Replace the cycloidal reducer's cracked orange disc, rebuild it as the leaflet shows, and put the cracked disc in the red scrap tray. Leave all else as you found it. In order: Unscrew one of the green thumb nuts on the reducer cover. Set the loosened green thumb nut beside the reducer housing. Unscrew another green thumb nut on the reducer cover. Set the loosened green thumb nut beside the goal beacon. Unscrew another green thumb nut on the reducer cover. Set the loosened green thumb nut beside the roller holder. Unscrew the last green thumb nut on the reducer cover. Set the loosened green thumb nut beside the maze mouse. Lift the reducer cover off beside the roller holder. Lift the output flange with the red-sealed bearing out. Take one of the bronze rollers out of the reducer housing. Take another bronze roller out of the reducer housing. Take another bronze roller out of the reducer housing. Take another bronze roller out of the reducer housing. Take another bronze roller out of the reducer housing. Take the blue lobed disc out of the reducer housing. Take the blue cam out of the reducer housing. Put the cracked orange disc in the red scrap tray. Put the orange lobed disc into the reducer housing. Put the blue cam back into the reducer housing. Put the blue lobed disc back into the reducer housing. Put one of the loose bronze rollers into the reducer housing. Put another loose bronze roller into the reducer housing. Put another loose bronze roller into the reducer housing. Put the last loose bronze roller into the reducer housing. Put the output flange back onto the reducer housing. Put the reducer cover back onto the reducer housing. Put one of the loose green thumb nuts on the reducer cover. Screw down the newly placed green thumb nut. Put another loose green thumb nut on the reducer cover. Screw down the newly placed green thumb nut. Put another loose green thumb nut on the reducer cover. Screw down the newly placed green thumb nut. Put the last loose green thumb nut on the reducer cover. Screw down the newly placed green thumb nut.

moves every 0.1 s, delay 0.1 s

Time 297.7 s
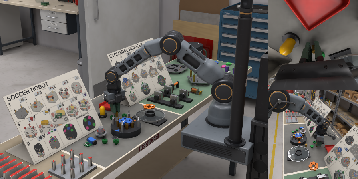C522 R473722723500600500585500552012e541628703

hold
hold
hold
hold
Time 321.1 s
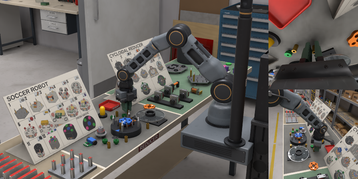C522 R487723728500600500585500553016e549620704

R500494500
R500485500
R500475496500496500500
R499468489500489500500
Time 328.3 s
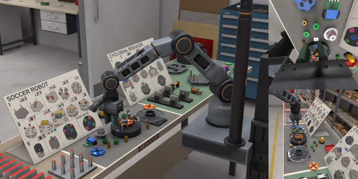C522 R474705658499600500416500554025e548619673

R531503552500504500500
R523511539501503500500
R513518522501502499500
R504517509
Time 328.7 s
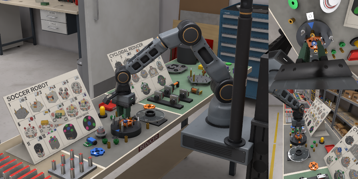C522 R486707677499600500419500558025e557611682

R501509503
hold
hold
hold
hold
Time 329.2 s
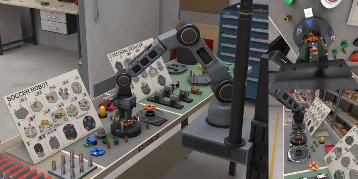C522 R486711679500600500419500559025e556612682

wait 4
R500509500500501500500
R500516500500502500500
R500512500500502500500
R500504500500501500490
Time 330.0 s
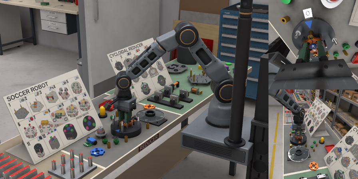C522 R486714679500600500420500560025e554613682

hold
hold
hold
R500498500
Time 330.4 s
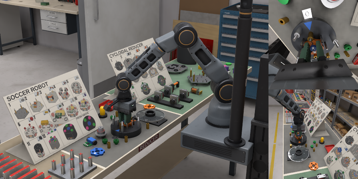C522 R486715678500600500421500561019e553613682

R500490500
R500480501
R500473503
R499471509500499500500
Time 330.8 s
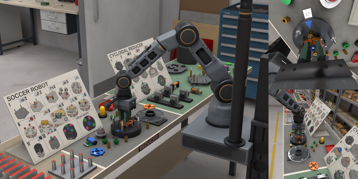C522 R486711679500600500421500561019e555612682

R495472527500497500500
R492476546500496500500
R490489558500495500500
R490503562500495500500
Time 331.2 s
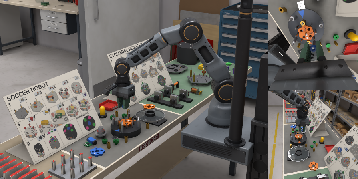C522 R484699690500600500418500558019e559609687

R490517561500495500500
R490527558500495500500
R491538550501495500500
R493545540501496500500
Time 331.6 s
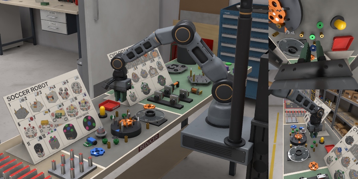C522 R480704716500600499414501551019e553615697

R495545526501497501500
R497539514
R499529505
R500519501500500500500
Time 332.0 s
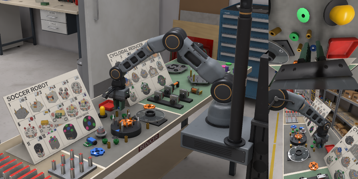C522 R478723729500600500412500547019e544625705

hold
R500502499
hold
hold
R500501500500500500510
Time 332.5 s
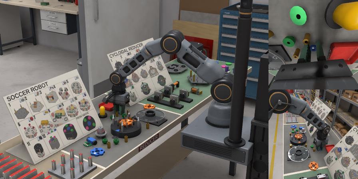C522 R478727729500600500412500547019e543628706

R500501500500500500506
hold
hold
hold
hold
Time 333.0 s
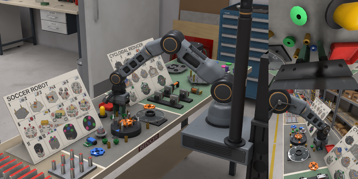C522 R478727729500600500412500547025e542628706

R500499500
R500490500
R500480500
R500473500
R501471499500504500540
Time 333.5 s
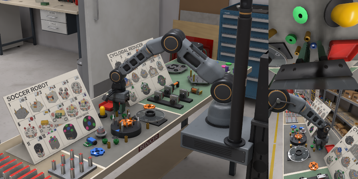C522 R478723729500600500412500547025e544626705

R502464492500518500540
R505459483500534500540
R507464477500547499540
R508474474500555499538
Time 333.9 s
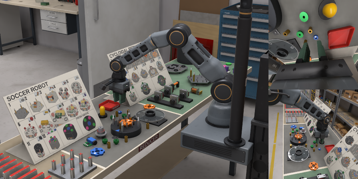C522 R479708725499600500428499569029e550618701

R507482473500559500500
R508488472500559500500
R508493472500559499500
R508496472500559499500
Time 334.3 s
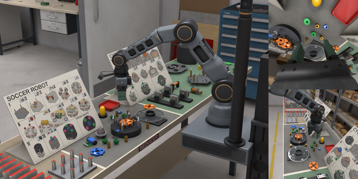C522 R482699714499600500505500600065e557612695

R508498472500560500500
R508499473500560500500
R508500473500559500500
R508500473500558500500
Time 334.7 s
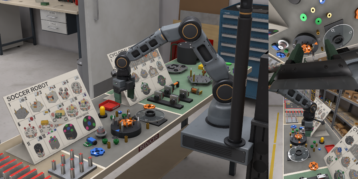C522 R486698701500600500582500558067e561609690

R508501472500559500500
R507505473500557500500
R506516477500550500500
R505525483500539500500
